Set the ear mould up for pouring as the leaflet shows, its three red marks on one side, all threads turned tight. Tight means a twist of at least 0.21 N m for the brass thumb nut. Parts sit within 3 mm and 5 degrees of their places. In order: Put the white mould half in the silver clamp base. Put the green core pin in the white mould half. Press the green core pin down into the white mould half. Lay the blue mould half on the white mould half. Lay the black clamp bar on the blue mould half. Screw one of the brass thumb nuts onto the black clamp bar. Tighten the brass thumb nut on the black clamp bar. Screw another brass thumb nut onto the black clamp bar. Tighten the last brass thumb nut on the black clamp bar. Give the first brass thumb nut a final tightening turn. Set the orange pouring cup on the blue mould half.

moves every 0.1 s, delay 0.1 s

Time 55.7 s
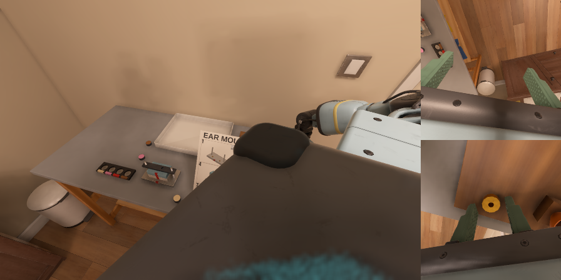C544 R599651379500600500471500596043e614549320 L392540268500600501433501426110e384519199 E453544

hold
R500500500
hold
R500500500500500500460
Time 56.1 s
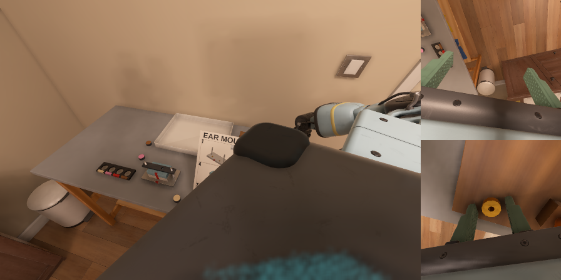C544 R599653379500600500471500596043e613551321 L392540268500600501433501426110e384520199 E453544

R500500500500500500460
R500500500500500500465
hold
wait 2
R500488500
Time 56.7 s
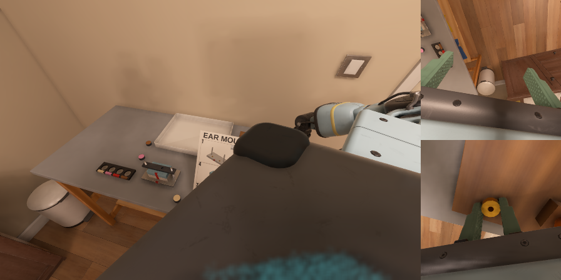C544 R599653379500600500471500596027e613551321 L392540268500600501433501426110e384520199 E453544

R499475500
R497460499500498500500
R491450499500494500500
R476450498500489500500e508494486
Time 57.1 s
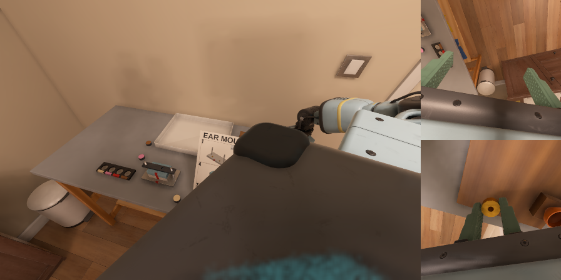C544 R598643379500600500470500595027e617548316 L392540268500600501433501426110e384519199 E453544

R461458498499485500500e502498496
R450468498499482500500
R444475497500480500500
R442481496500479500500
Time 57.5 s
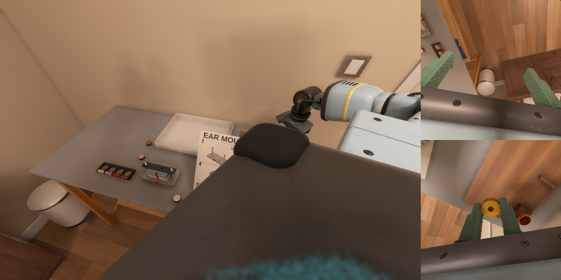C544 R584624378500600500451500587027e618546314 L392539267500600501433501426110e384519199 E453544

R441483496499478500500
R441483496499476500500
R441483496500475501500
R441483496500475501500
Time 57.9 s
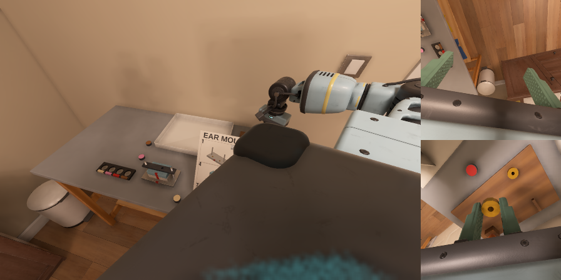C544 R558616376501600500425501566027e611546324 L392539267500600501433501426110e384519199 E453544

R441483496500474500500
R441483496500473500500
R441483496500473500500
R441483496500473500500
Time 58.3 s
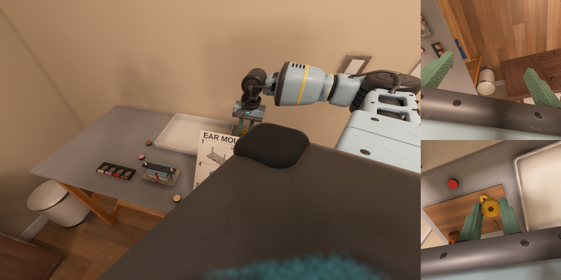C544 R533609375500600500405500531027e599547336 L392539267500600501433501426110e384519199 E453544

R442484496500473500500e456496527
R441487494500472500500
R441491493500473501500
R442501488500474501500
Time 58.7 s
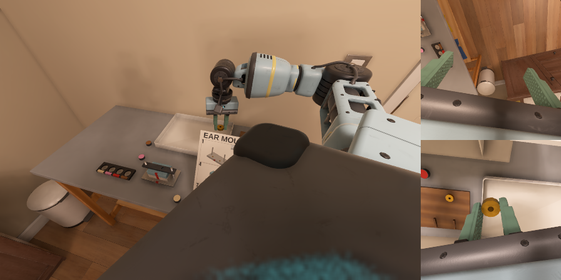C544 R507602373501600500401501490027e580545348 L392539267500600501433501426110e384519199 E453544

R443510485500474500500
R446519481500475500500
R451527479500476500500
R456534477500477501500e458510503
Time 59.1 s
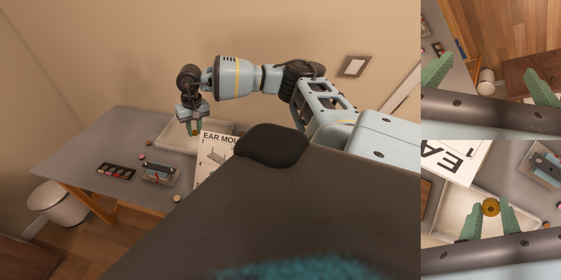C544 R482606366501600500412500452027e558547355 L392539267500600501433501426110e384519199 E453544

R460537476500478501500
R462539477500480501500
R465539478500482500500
R475533484500483500500
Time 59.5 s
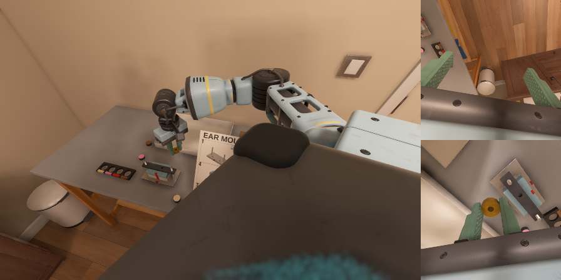C544 R464621356500600500433500426027e539553355 L392540268500600501433501426110e384519199 E453544

R485524491500485501500
R494513496500492501500
hold
hold
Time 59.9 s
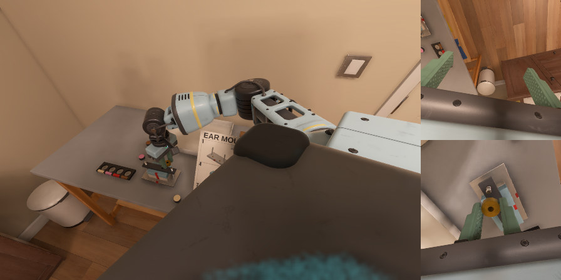C544 R456632352500600500449500414027e531558353 L392540267500600501433501426110e384519199 E453544

R500500500500500500500
hold
Re497490501
Re494480501
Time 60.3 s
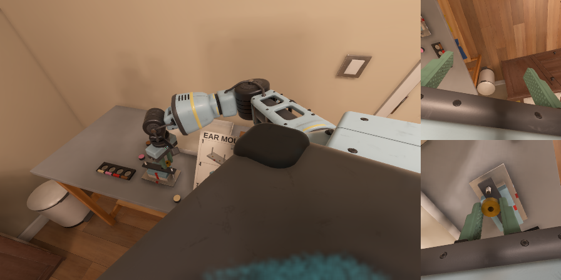C544 R456633352500600500449500414027e531558353 L392540267500600501433501426110e384519199 E453544

R500499500e492477501
Re492478500
Re491479499
Re490478498
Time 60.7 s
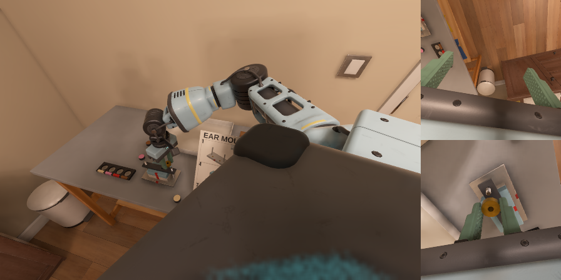C544 R456633351500600500449500414027e528550354 L392540267500600501433501426110e384520199 E453544

Re489478497
Re489479496
R500499500e488479495
Re487480494
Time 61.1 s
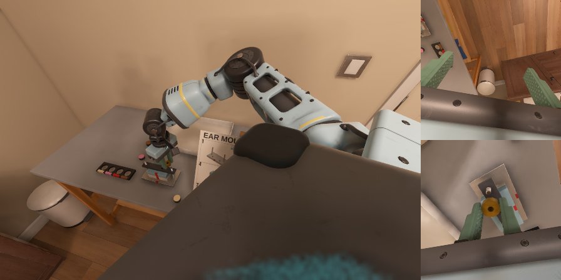C544 R456632351500600500449499414027e523540352 L392539267500600501433501426110e384519199 E453544

Re488482494
R500499501
hold
hold
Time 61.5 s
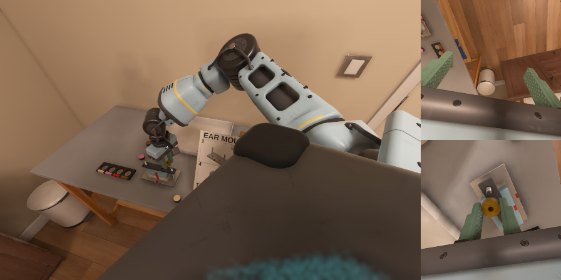C544 R456632352500600500449500414027e519533350 L392540267500600501433501426110e384519199 E453544

hold
hold
R500500499
R502501498
R504501497e504502501
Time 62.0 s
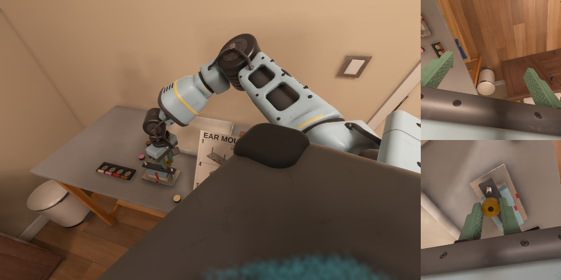C544 R456632351500600500449499414027e519533350 L392539267500600501433501426110e384519199 E453544

R505500497e506504502
R505501497500500499500e506505503
R505503497e505506503
R504502497e506506503
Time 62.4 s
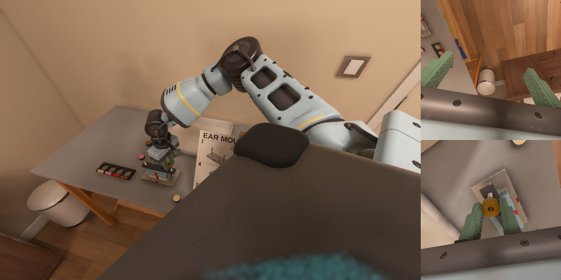C544 R458633350501600500449500414027e521535351 L392540268500600501433501426110e384519199 E453544

R502501498e505505502
R502505498e503508502
R501506499e503509502
R500505500e503508501
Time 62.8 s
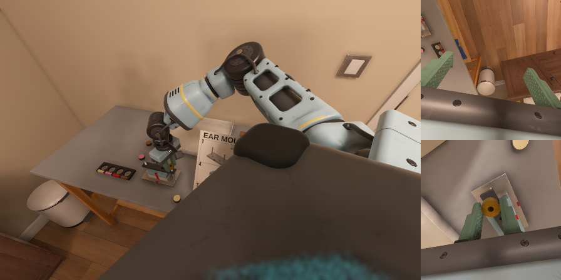C544 R460635349501600500449500414027e523537352 L392540267500600501433501426110e384519199 E453544

R500507500e502509501
R500500500e499498500
hold
hold
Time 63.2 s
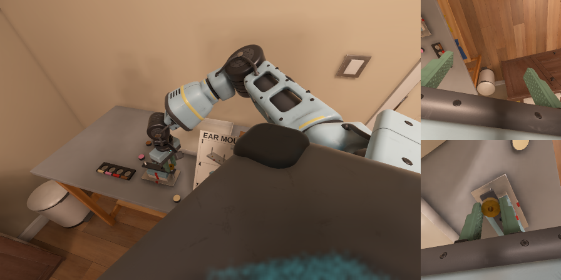C544 R460635349501600500449500414027e524539352 L392540267501600501433501426110e384520199 E453544

hold
hold
hold
R500501501
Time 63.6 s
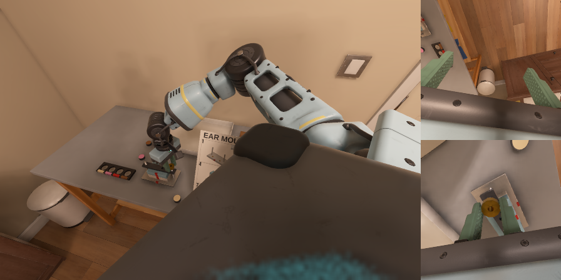C544 R460634349501600500449500414027e524538352 L392539267500600501433501426110e384519199 E453544

Re504505501
R500500501
R500500501501500500500e503506501
R499500500e502505501
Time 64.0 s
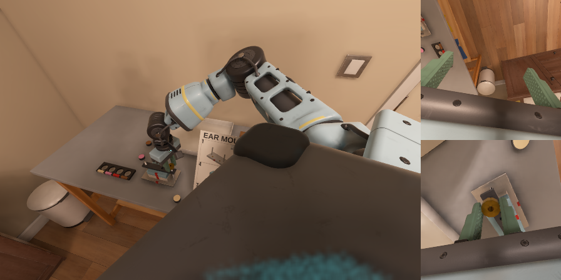C544 R459635350501600500449500414027e524540353 L392539268500600501433501426110e384519199 E453544

R499500499
R499500499
R500500498
hold
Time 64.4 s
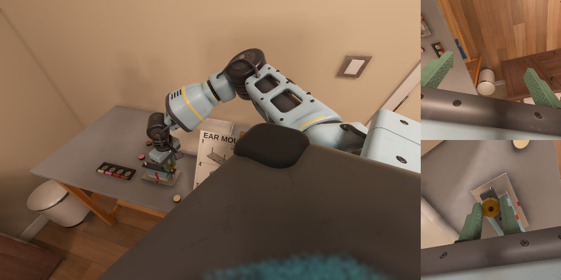C544 R459635349501600501449501414027e525541353 L392539267500600501433501426110e384519199 E453544

R501500498
R502500499
R502501500
R501501502
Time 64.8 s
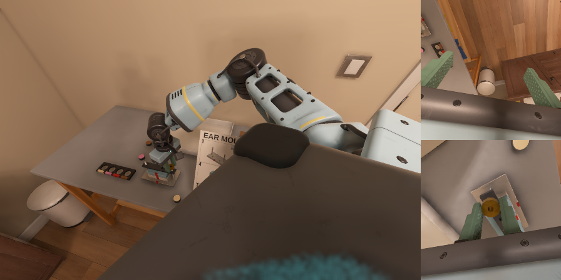C544 R460635349501600501449501414027e525541353 L392540267500600501433501426110e384519199 E453544

R500501502
R500501502
hold
hold
hold
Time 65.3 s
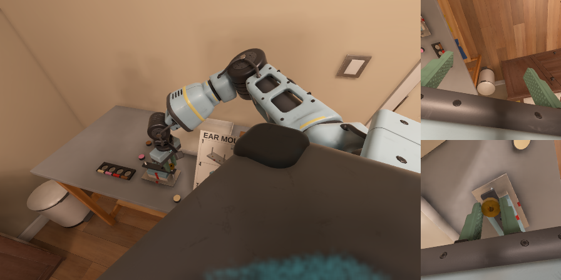C544 R460635350501600500449501414027e526541353 L392540267500600501433501426110e384519199 E453544

hold
R500502500
R499504499
R499506499
R500505500
R500504500
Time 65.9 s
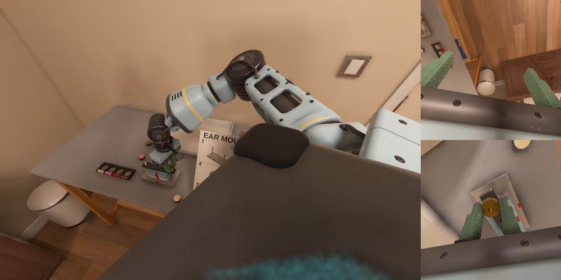C544 R460636349501600501449501414027e525542353 L392540267500600501433501426110e384519199 E453544

R500504499
R500503499
hold
hold
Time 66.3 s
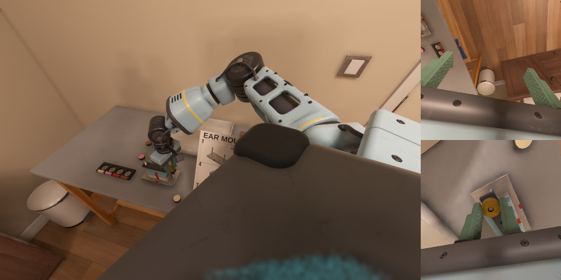C544 R459638349501600501449501414027e524543353 L392539267500600501433501426110e384519199 E453544

R500501499499513500500
R500501499499528500500e504508502
R500501499500543501500
R500501499500554501500
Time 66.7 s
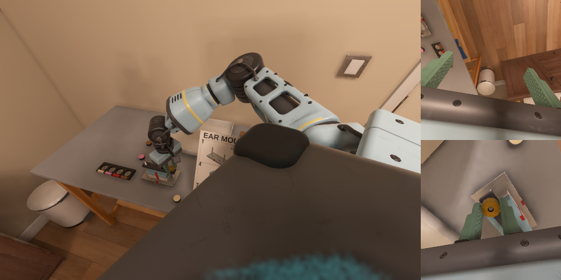C544 R460638349501600500433501426026e525544353 L392539267500600501433501426110e384519199 E453544

R500501499500558501500
R500501499500558501500
R500501499499558501500e499499499
R500501499499559501500
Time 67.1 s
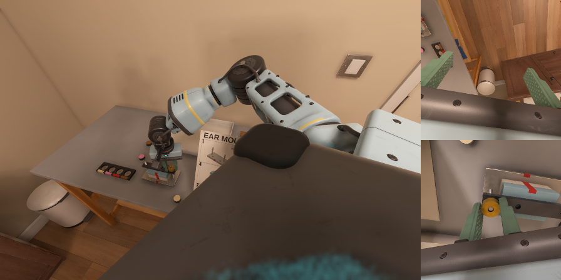C544 R460638349501600501400501500026e526545353 L392539267500600501433501426110e384519199 E453544

R500501500500559500500
R500501500500559500500
R500501500500558500500e498498500
R500501500500558500500
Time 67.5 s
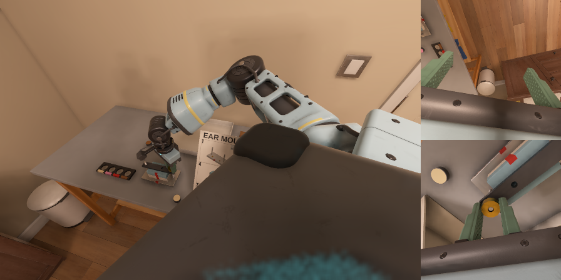C544 R459638350501600500436500577026e526545353 L392540268500600501433501426110e384520199 E453544

R500501500501559500500
R500501500501559500500e499498500
R500501500500559500500
R500501500500558500500
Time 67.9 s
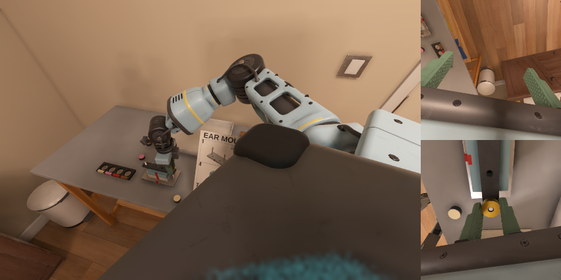C544 R460638349501600500519500598026e525544353 L392539267500600501433501426110e384519199 E453544

R501501500501558500500e498497499
R501501500501559500500
R501501500500559500500
R501501500500558500500e498497499
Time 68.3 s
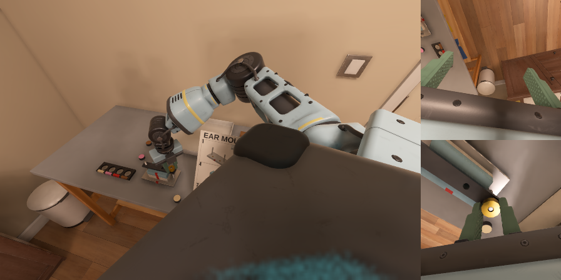C544 R460638349501600500582499558026e525543353 L392539267500600501433501426110e384519199 E453544

R501501500500558500500
R501501499500559500500
R501501499500559500500
R501501499500557500500
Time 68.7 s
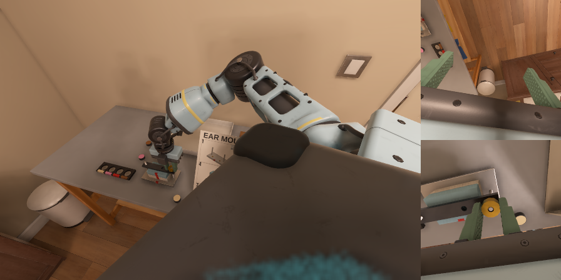C544 R459638350501600500593500464026e524542353 L392540268500600501433501426110e384519199 E453544

R501501499500548500500
R501501499500535500500e503505501
R501501499500520500500
hold
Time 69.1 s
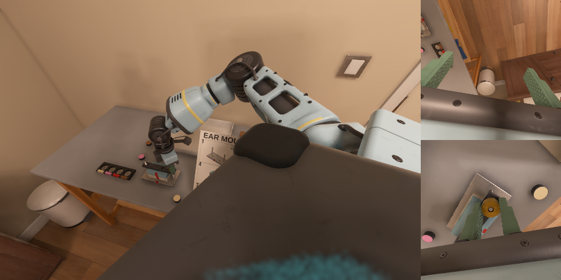C544 R460638349500600500547500412026e525543353 L392540267500600501433501426110e384519199 E453544

hold
hold
R500500500500500500500
hold
hold
hold
R500500500500500500500
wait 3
R500501500500486500511
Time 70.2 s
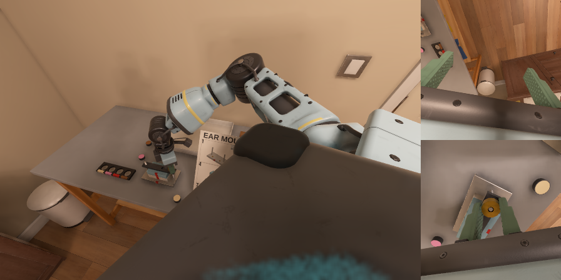C544 R460638350500600500541500409026e525544353 L392539267500600501433501426110e384519199 E453544

R500501499500472500500
R501501499500459500500
R501500500500449500500
R500500500500445500500e499500500
